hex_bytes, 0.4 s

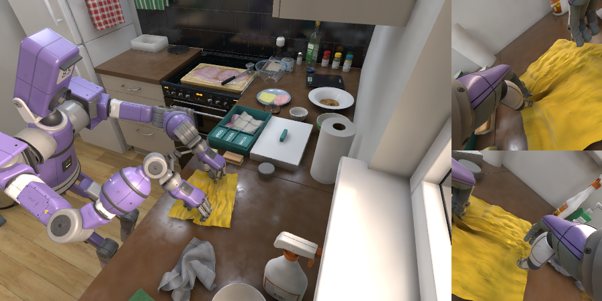R -129 715 513, 1 100 0, 93 -1 -36, 45, tips 15 17 124, 21 77 125, 4 77 125, -13 77 122. L -73 739 672, 1 100 -1, -93 1 37, 0, tips 13 -39 124, 22 -50 126, 2 -50 125, -12 -47 121. Base. Camera 754, -3 66 75, 100 5 0

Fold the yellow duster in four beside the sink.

80E88C872802801784877800800800800800800800800800800800800800800800800800800FFF800800800800800800800800800800800800800800800
